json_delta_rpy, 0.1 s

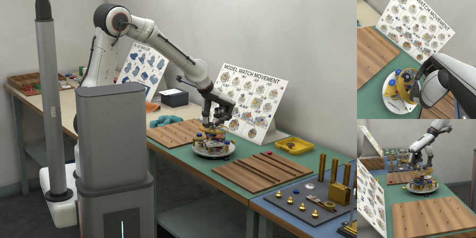R 217 -532 116, -2 3 -100, 30 -95 -3, 5, tips 24 47 155, 26 83 158, 9 64 89, -14 61 80, -31 59 73. Base. Camera -1591 372 872, 87 -36 -34, -38 -92 0

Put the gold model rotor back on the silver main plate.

{"arm": {"position": {"x": 0.1, "y": 0.0, "z": -1.3}, "grip": 0.00}}
